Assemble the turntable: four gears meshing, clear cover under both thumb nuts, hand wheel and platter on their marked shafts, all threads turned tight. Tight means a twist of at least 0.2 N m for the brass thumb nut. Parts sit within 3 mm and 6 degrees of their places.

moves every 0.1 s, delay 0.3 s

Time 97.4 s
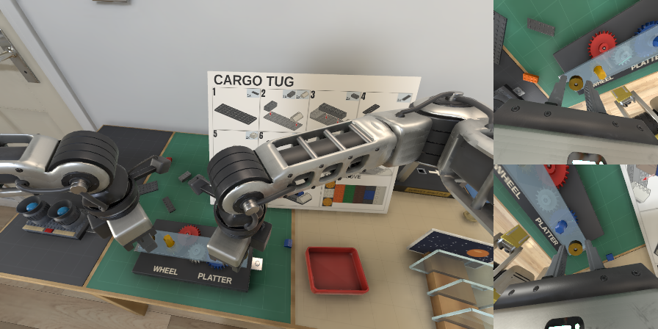C547 R498601289500600500522500598034e567543311 L452601295500600500579500439034e386529272

R500500500500446500500 L500500500500445500500
R500500500500446500500 L500500500500445500500
R500500500500446500500 L500501500500445500500
R500500500500446500500 L500500500500445500500e501503500
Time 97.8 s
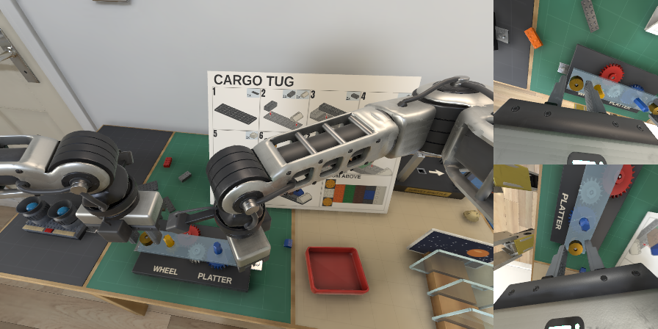C547 R498601289500600500443500582034e566539312 L452601295500600500598500519034e385531271

R500500500500446500500 L501500500500445500500
R500500500500446500500 L501500500500445500500
R500500500500449500500 L500500499500449501500
R500500500500468500500 L500500500500468501500
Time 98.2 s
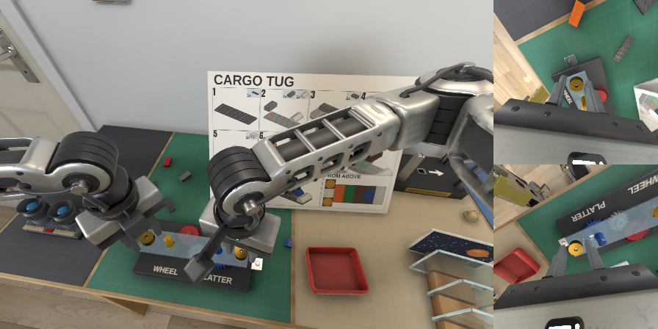C547 R498601289500600500401500513034e565535313 L452601295500600500551500586034e385533271

L500500500500489500500
hold
hold
R500500500500523500466 L500500500500524500466e500495501
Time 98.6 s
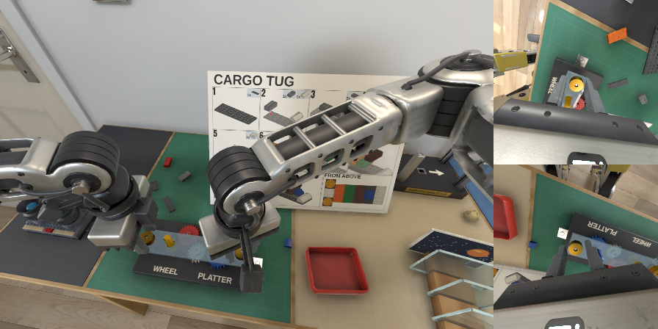C547 R498601289500600500410500456034e565533313 L452601295499600500494500600034e385535270

R500500500500546500500 L500500500500547500500
R500500500500554500500 L500500500500554500500
R500500500500554500500e502506499 L500500499500555500500e499494501
R500500500500554500500 L500500499499556500500
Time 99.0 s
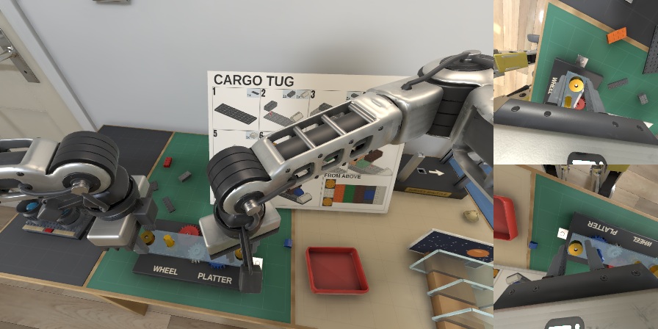C547 R498601289500600500402500478025e565535313 L452601295500600500518500598025e385534271

R500500500500554500500 L500500499499556500500
R500500500500554500500 L500500499500555500500e500493501
R500500500500554500500 L500500499500555500500
R500500500500555500500 L500500499499555500500
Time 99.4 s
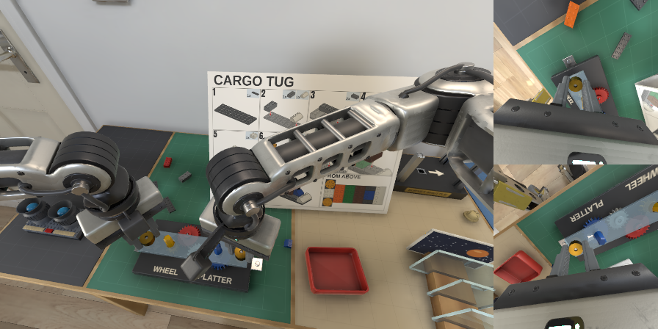C547 R498601289500600500418500557025e566539312 L452602296500600500586500552024e385532271

R500500500500555500500 L500500499499555500500
R500500500500554500500 L499500499500555500500
R500500500500554500500 L499500499500555500500e501495501
R500500500500554500500 L499500500500555500500
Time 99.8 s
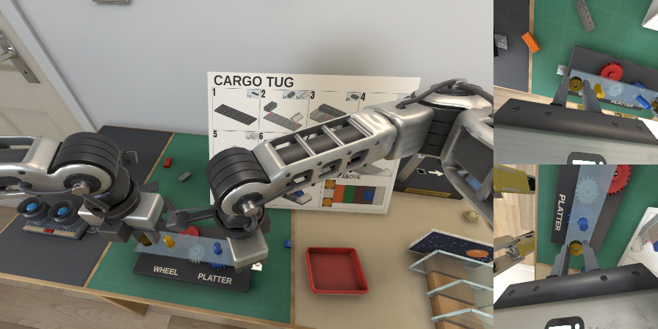C547 R498602289500600500487500599025e566543311 L452602296500600500596500471024e386531272

R500500500500554500500e500509497 L499500500500555501500
R500500500500554500500 L499500500500555501500
R500500500500554500500 L499500500500555500500e501494502
R500500500500554500500 L499500500500555500500
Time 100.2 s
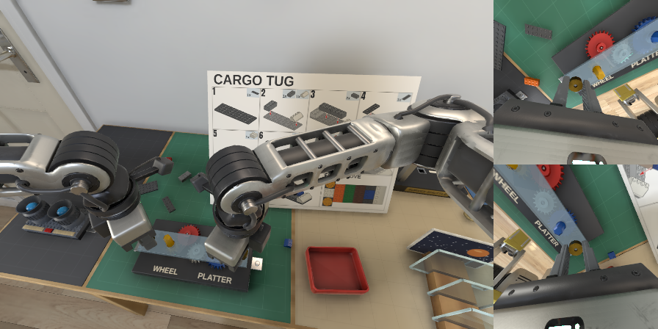C547 R498601289500600500564500576025e567548310 L452601295501600500542500409024e386528272

R500500500500554500500 L499500500500555501500
R500500500500554500500 L499500500500555501500
R500500500500554500500 L500500501500556500500e501494501
R500500500500554500500 L500500501500556500500
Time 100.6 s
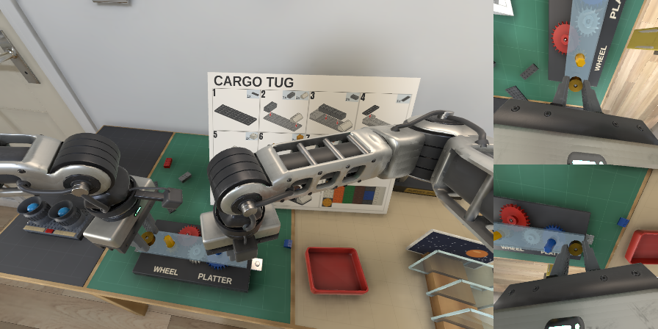C547 R498602289500600500600500504025e567554308 L452602295501600500460500408024e386527273

R500500500500551500500 L500500501501551500500
R500500500500531500500e499505498 L500500501501531500500
R500500500500510500500 L500500501500511500500
hold
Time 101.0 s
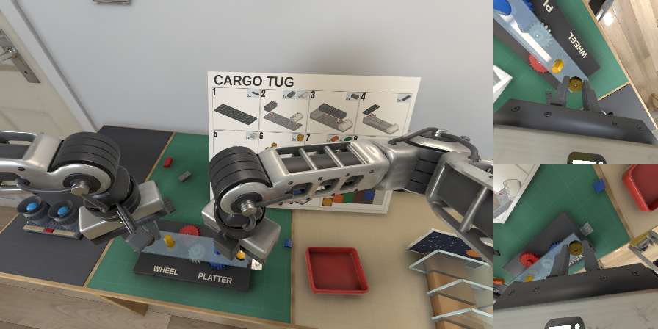C547 R498601289500600500571500430025e567560306 L452602295500600500405500469024e387525273

hold
R500500500500481500510 L500500501500476500510e501497501
R500500500500463500500 L500500501500453500500
R500500500500457500500 L500500500500445500500
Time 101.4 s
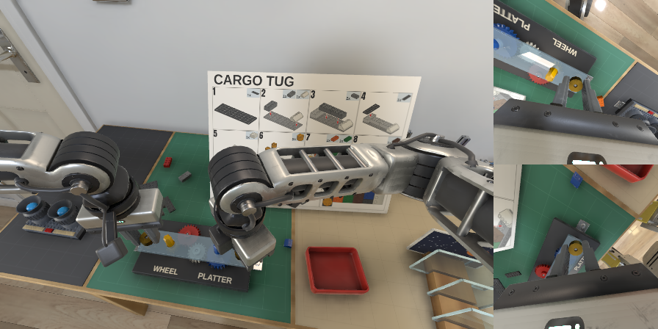C547 R498601289500600500557500418025e567559306 L452601295500600500401500487024e387525273

R500500499500456500500 L500500499500445500500
R500499500500456500500 L500500500500445500500
R500500500500456500500 L500500500500445500500e499503499
R500500500500456500500 L500500500500445500500
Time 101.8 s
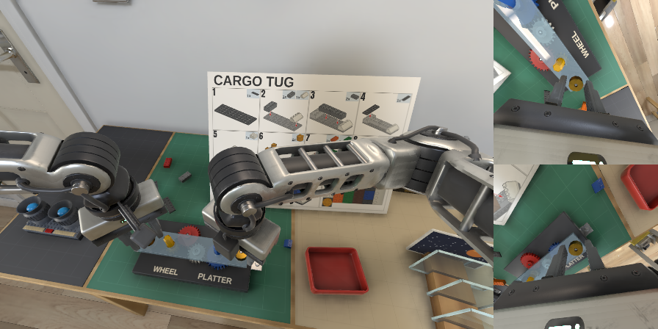C547 R498602289500600500591500458035e567555308 L452602295500600500430500429034e386526273

R500500500500456500500 L500500500500445500500
R500500500500456500500 L500500500500445500500
R500500500500456500500 L500500500500445500500e499502499
R500499500499456500500 L500500500500445500500
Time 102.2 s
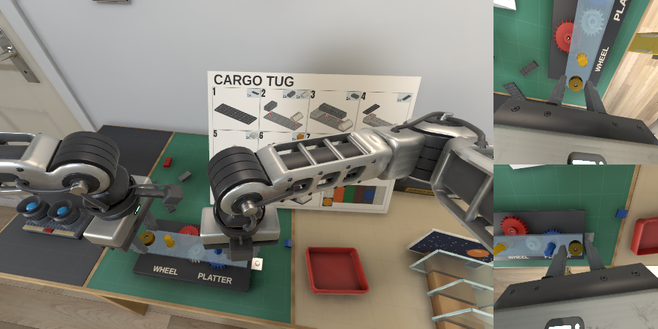C547 R498601289500600500597500524035e567550309 L452601295500600500507500400034e386528272

R500499500500456500500 L500500500500445500500
R500500500500456500500 L500500500500445500500
R500500500500456500500 L500500500500445500500e500501500
R500500500499456500500 L500500500500445500500
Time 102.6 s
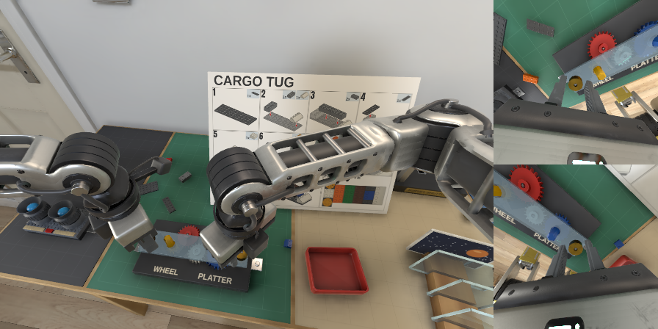C547 R498602289500600500560500580035e567546311 L452602295500600500579500439034e386530272

R500500500500456500500 L500500500500445500500
R499500500500456501500 L500500500500445500500
R500500500500456501500 L500500500500445500500
R500500500500457500500 L500500500500445500500e499502499
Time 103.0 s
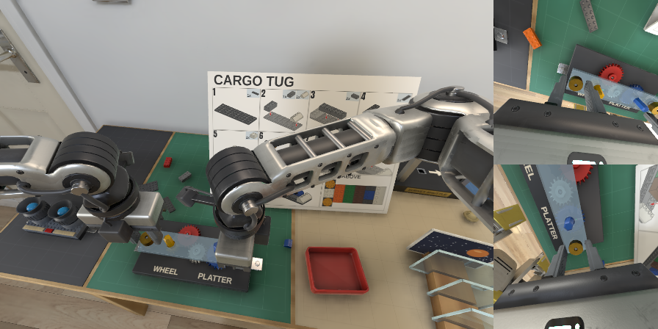C547 R498601289501600500497500600035e566542312 L452601295500600500598500518034e385532271

R500500500500457500500 L500500500500445500500
R500499500500456500500 L500500500500445500500
R500500500500459500500 L500500500500448500500
R500500500500475500500 L500500500500468500500
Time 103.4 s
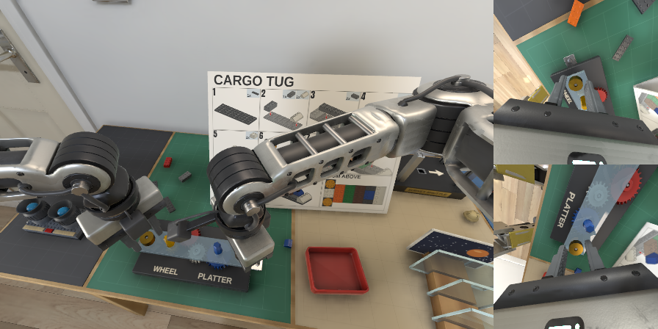C547 R498601289500600500436500576035e566539312 L452602295500600500552500586034e385534271

R500500500500491500500 L500500500
L500500500500499500500
R500500500
R500500500500504500465 L500500500500504500466
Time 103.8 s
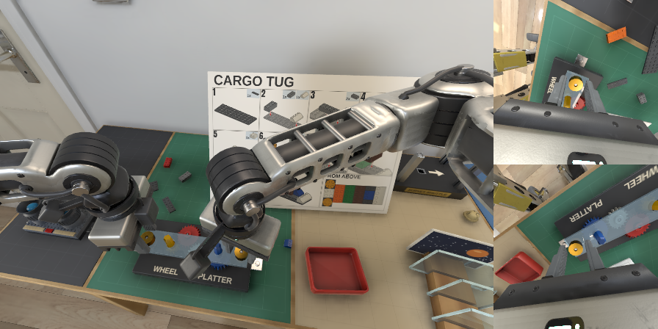C547 R498601289500600500408500538035e566537313 L452602295500600500494500600034e385536270

R500500500499519500500 L500500500500524500500e499493501
R500500500499535500500 L500500500500545500500
R500500500500542499500 L500500500500553500500
R500500500500543499500 L500500500500555500500
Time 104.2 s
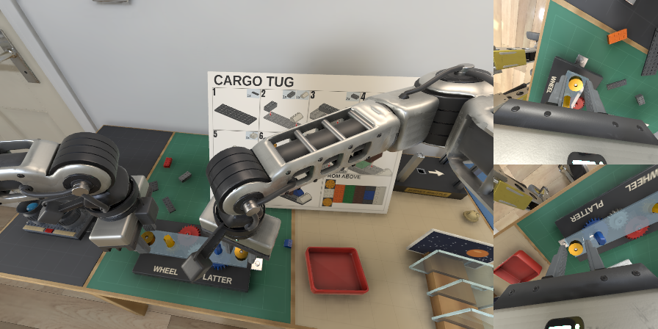C547 R498601289500600500410500543025e566538313 L452602295500600500501500600024e385535270

R500500500500544500500e500504499 L500500500500556500500
R500500501500544500500 L500500500500556500500
R500500501500543500500 L500499500500556500500e501493502
R500500501500543500500 L500499499500555500500
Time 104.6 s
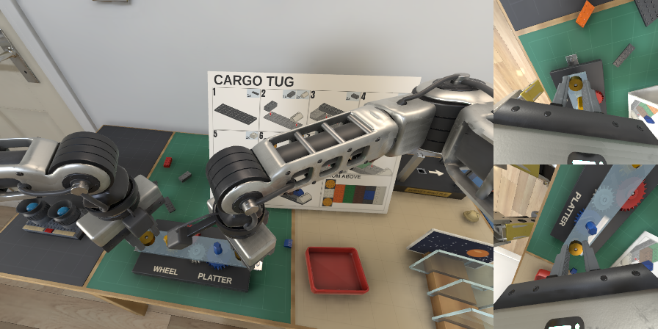C547 R498601289500600500453500588025e566541312 L452602295500600500573500568024e385533271

R500500500500543499500 L500499499500555500500
R500500500500543499500 L500499499500556500500e500494501
R500500501500544500500 L500499500500556500500
R500500501500544500500 L500499500500556500500
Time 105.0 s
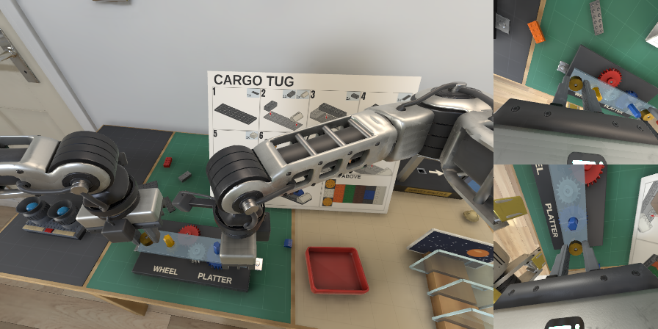C547 R498601289500600500517500598025e566544311 L452601295500600500599500490024e385531271

R500500500500544500500 L499499500500556500500e502494502
R501500500500544500500 L499499500500555500500
R501500500500544499500 L499499500500555500500
R500500500500544499500 L499499500500556500500
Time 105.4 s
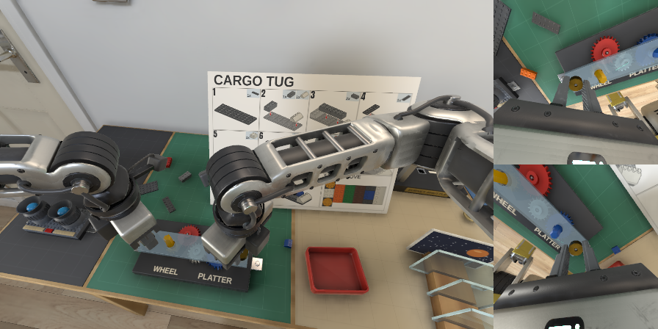C547 R498601289500600499574500567025e567548310 L452602295500600500557499418024e386529272

R500500500501545500500e499505498 L499499500500557500500e501494501
R500500500500542500500 L501499500500553500500
R500500500500526500500 L501500499500533500500
hold
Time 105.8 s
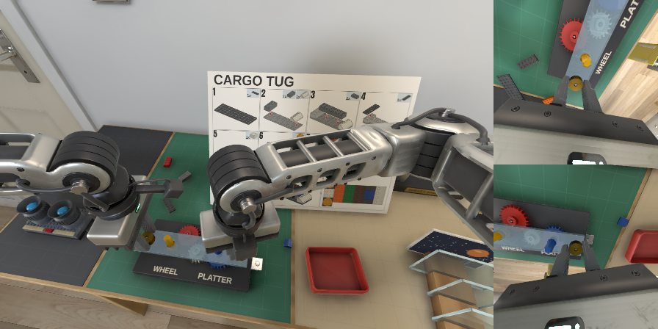C547 R498601290500600500600500507025e567551309 L452602295500600500478500403025e386527272

L499500500500503500500
hold
hold
R500500500500523500500 L500500500500522500500
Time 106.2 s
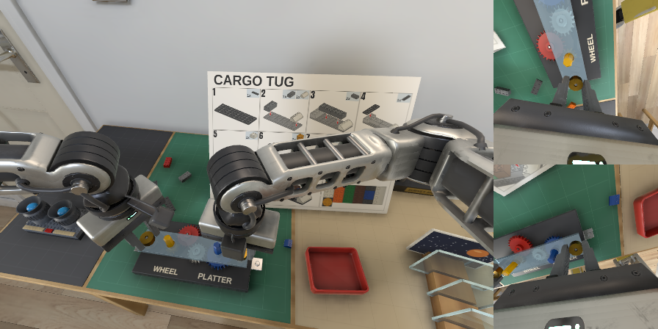C547 R498601290500600500597500477024e567553309 L452602295500600500442500419025e386526273

R500500500500545500500 L500500500500544500500e501495501
R500500500500552500500 L500500500500551500500
R500500499500548500500 L500500500500549500500
R499500500500531500500 L500500500500531500500
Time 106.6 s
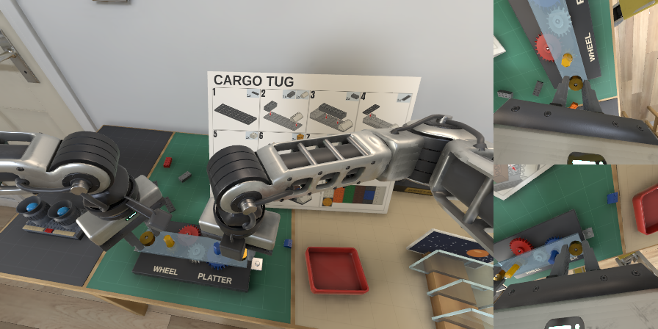C547 R498601290500600500589500455025e567555308 L452601295500600500425500434025e387525273

L500500499500511500500
hold
hold
R500500500500501500512 L500500500500501500513
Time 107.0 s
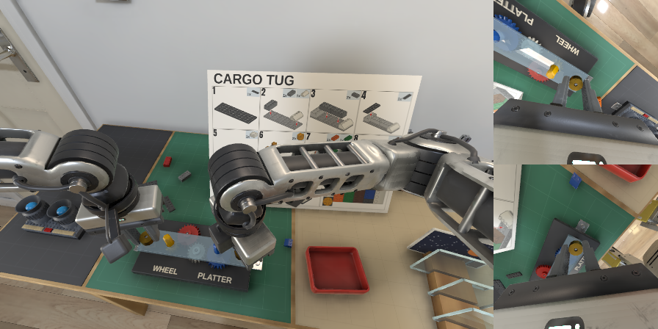C547 R498601289500600500552500415025e567558306 L452601296500600500401500483024e387524273

hold
hold
R500500500
hold
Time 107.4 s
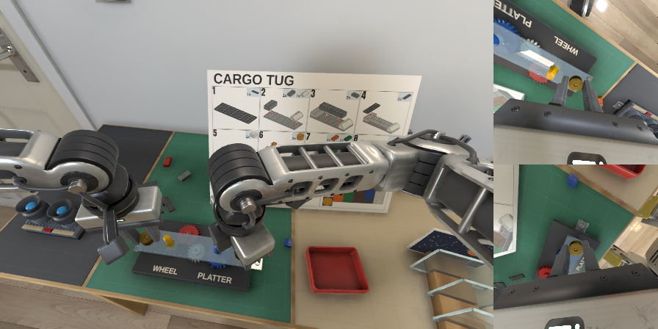C547 R498601289500600500551500414037e567558306 L452601295500600500401500484037e387524273

hold
R500488500500499500533 L499488502
R504477501 L498478504500497500500
R523477507502498502500 L493479507502483499500e493488490
R543483515504496503500 L488486512504467498500
R553487521504495504500 L481490516504458498500
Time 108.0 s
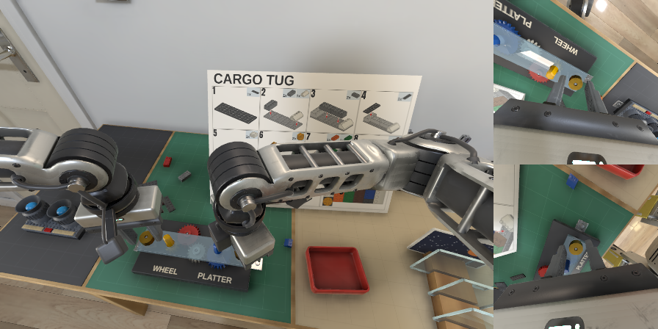C547 R498597289500600500552500415057e567556307 L452597296500600500401500484037e386522272

R554489526505495503500 L476492518505454496500
R553490529506495502500 L478494516505454494500
R553491530506495501500 L483496512505454493500e490501481
R555491528506495499500 L485496511505454492500
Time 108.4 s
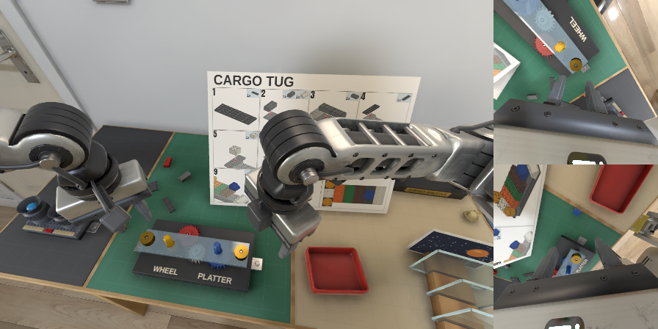C547 R517590297495600505557507418070e594549300 L445592302502600506422505437037e381521264

R557491525507496498500 L484495512506454491500
R558491519507496498500 L482495513506453491500
R560491515506496497500 L480495513505453492500
R561491514506496496500 L480495513505454492500
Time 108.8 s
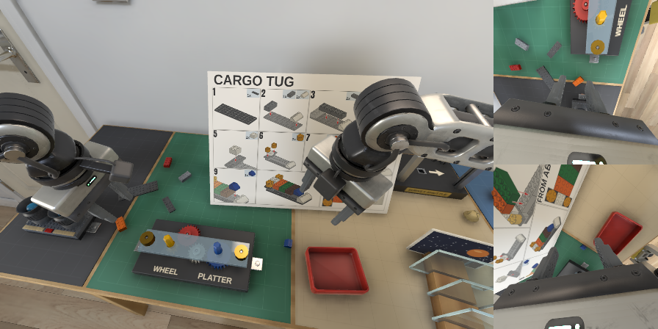C547 R541586310493599514563515424070e616541281 L437590307505598517483517403037e376523255

R561492512506496495500 L480495513506454492500e497500491
R561492511506496494500 L480495512506454491500e499498494
R562492511505497493500 L480494511505454491500
R562494511504497493500 L480495511505453491500
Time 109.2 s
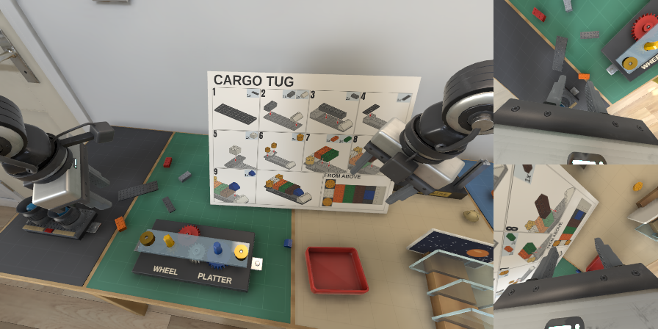C547 R568582317496597523568520429070e628530258 L428587313502596528553523418037e374524249

R562495511504497493500e502490472 L479495511506454491500
R562496509503497492500 L476495513508456490500
R562497508502498492500 L473494514509459489500
R563497506502498492500 L479495511508468490500
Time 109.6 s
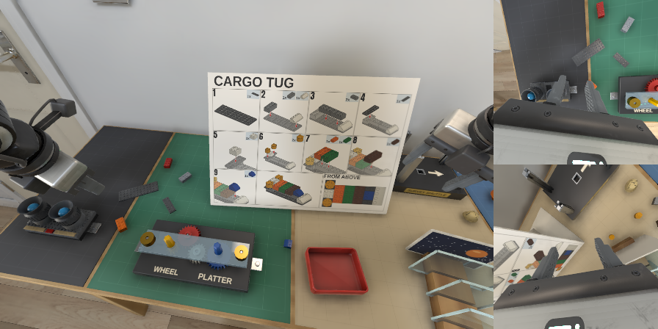C547 R595579322504595530573518434070e630523243 L419585318492594534595517476037e374525248

R563497504501498492500 L487496506505479493500
R563498501500498491500 L494498503502489497500
R562500499500498491500 L498500501
R558511498500498492500
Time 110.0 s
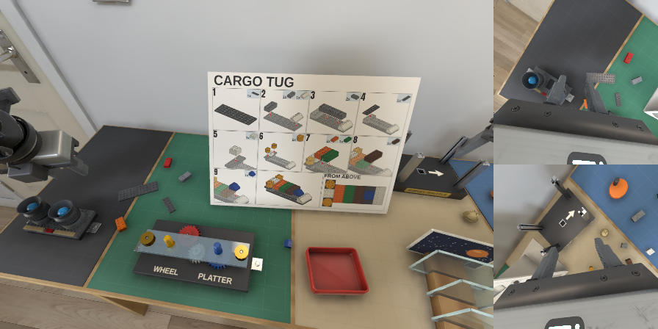C547 R623577326514593534577511437070e630520236 L409583323486591539595502531037e373526245

R550523499500499494500
R530534502500499496500
R510540503
R501534502
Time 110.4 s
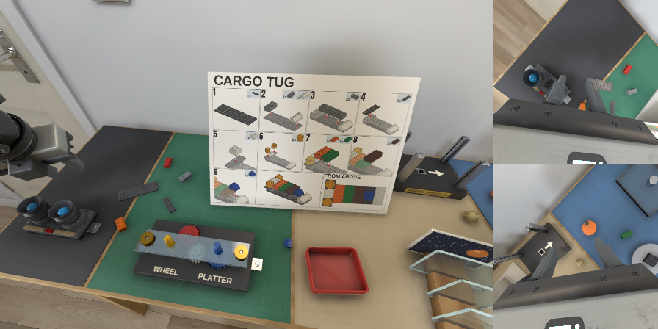C547 R650580326524591534580502439070e630519237 L408583324485591539593500536037e373526245

R500524502
R499513501
hold
hold
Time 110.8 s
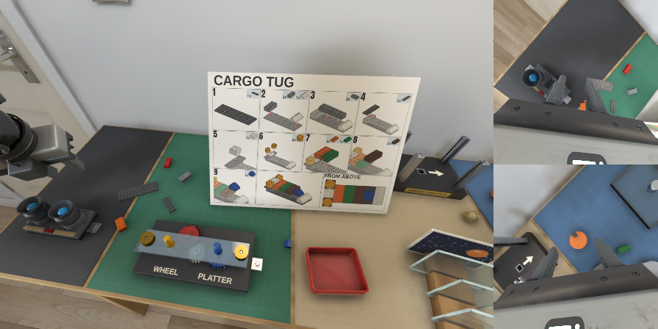C547 R656595326526590534580500440070e630522241 L408583324485591539593500536037e373526245

hold
hold
R503508503
R506516505500501500500
R507521506
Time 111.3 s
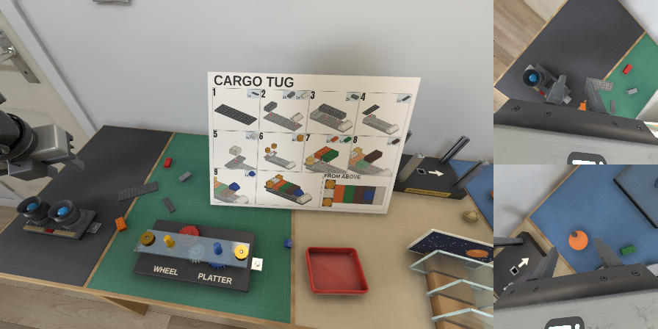C547 R655597327526590534580500440070e630522241 L408583324485591539593500536037e373526245

R507522506
R504520503
R501515501
R500507501
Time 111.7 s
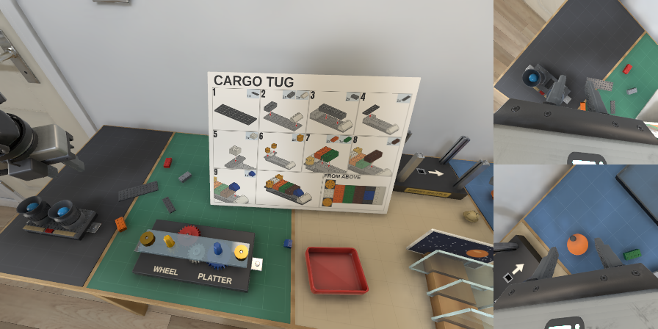C547 R658604329526590534580500439070e630526247 L408583324485591539593500536037e373526245

R500503500
hold
hold
R500499500500500500460
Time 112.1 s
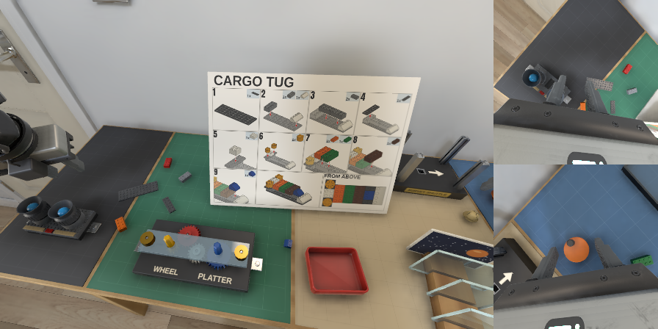C547 R659610330526590534580500439070e630527248 L408583324485591539593500536037e373526245

R500499500500500500460
R500500500500500500460
R500500500500500500490
R500500500500500500490
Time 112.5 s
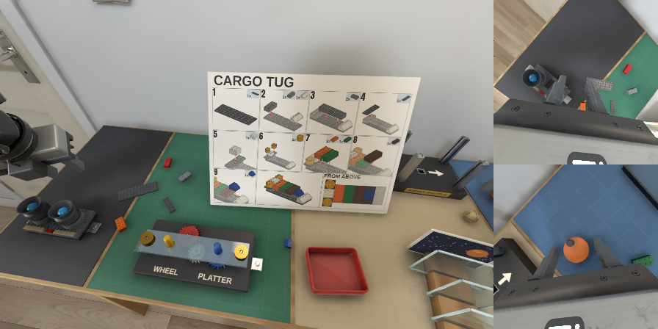C547 R659610329526590534580500439045e630527248 L408583324485591539593500536037e373526245

R500500500500500500490
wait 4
R500488500
R499473500
R496458501
R492447502e501493483
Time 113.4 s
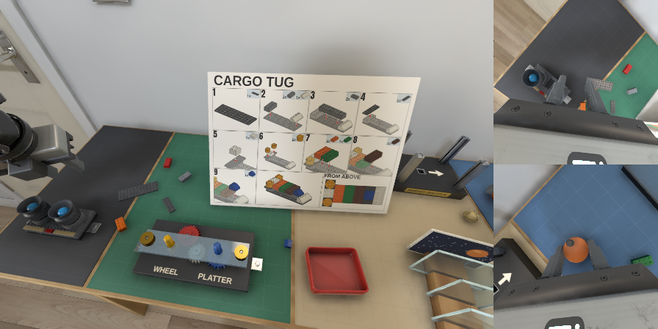C547 R659608329526590534579500439044e630526247 L408583324485591539593500536037e373526245

R484444502500496501500 Le501497500
R473448504500491501500
R460459507499485500500
R449469509498481500500
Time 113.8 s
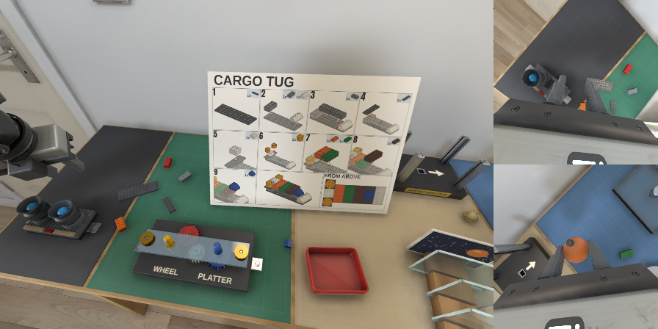C547 R655586330525590535581500441044e630523241 L408583324485591539593500536037e373525245

R443478509498479500500
R439484508498478501500
R438486507499478501500
R439485505499479501500
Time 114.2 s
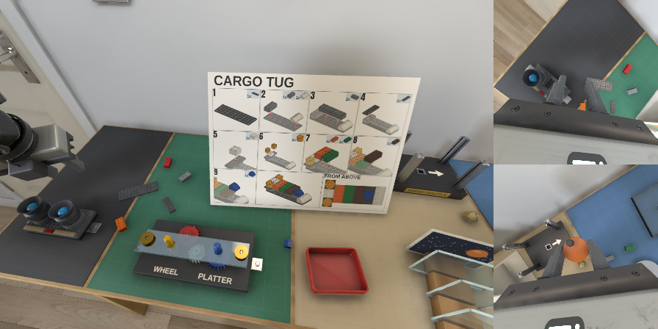C547 R633571333515591539594499465044e630522240 L408583324485591539593500536037e373525245

R438486501499479501500
R438487499499478500500
R438491497499477500500
R437497495499477500500
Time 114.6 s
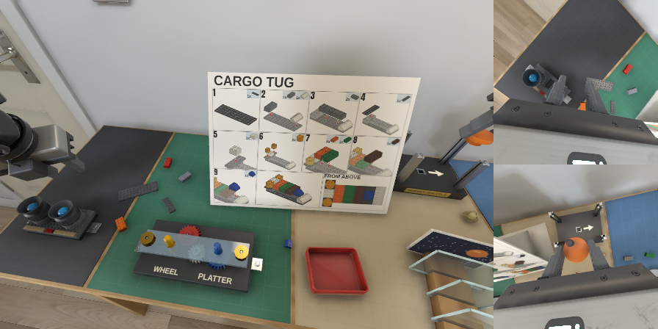C547 R606565335502592540600499498044e630524246 L408583324485591539593500536037e373525245

R437503492499476501500
R438507491499476501500
R438510489499475500500
R438511488499475500500e489510534
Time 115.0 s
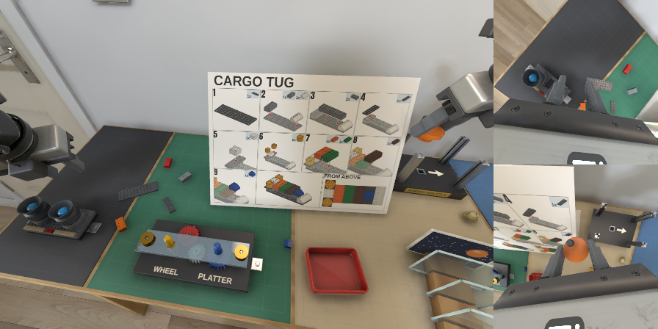C547 R578563332488592537594499533044e629528257 L408583324485591539593500536037e373525245

R439511486500474501500e484510535
R440510485500473501500e480513537
R440511484500473501500e475515539
R440511484500473501500e470514540
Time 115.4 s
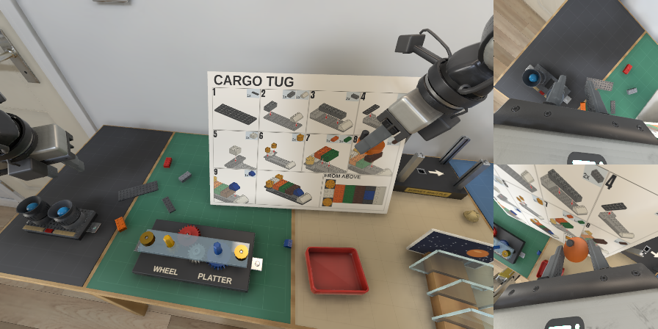C547 R550567326475593529574499567044e623533272 L408582324485591539593500536037e373525245

R440511483500472501500
R441511482500472501500
R442512482500472501500
R442511481500471502500
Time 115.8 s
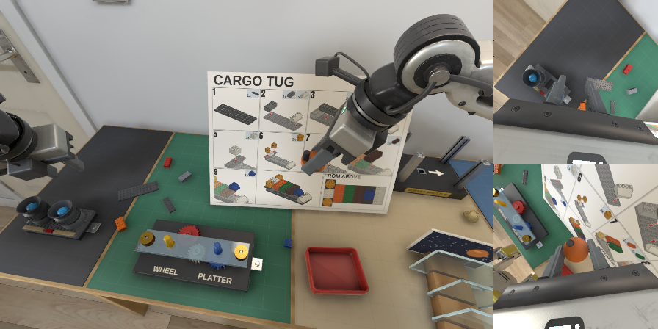C547 R523572319465592515540500592044e609540290 L408583324485591539593500536037e373525245

R442511480500471502500
R442511479500472502500
R443511479500471503500
R447511479500472503500
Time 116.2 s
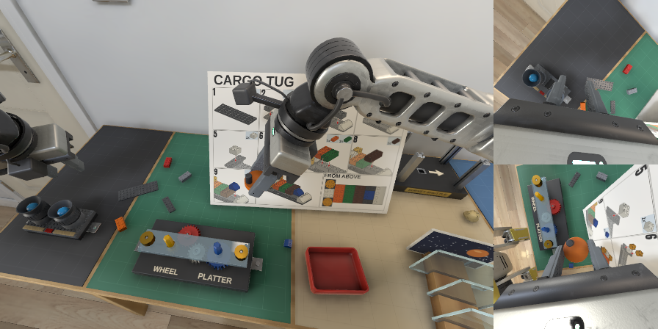C547 R497578310460592498496500600044e588546304 L408582324485591539593500536037e373525245

R458511482500477502500
R470510487500483502500
R482513493500491501500
R492515497
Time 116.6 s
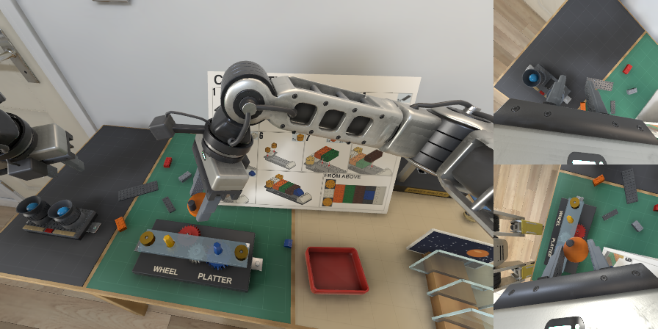C547 R475583300462591482456500590044e566550310 L408583324485591539593500536037e373525245

R497511499
hold
hold
hold
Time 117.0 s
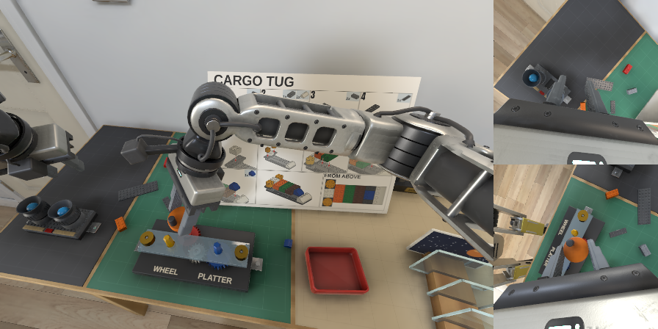C547 R469588298463590478449500586044e561552309 L408582324485591539593500536037e373525245

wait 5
R492501495500499500500
R484502490
R483506489500498500500
R486509490
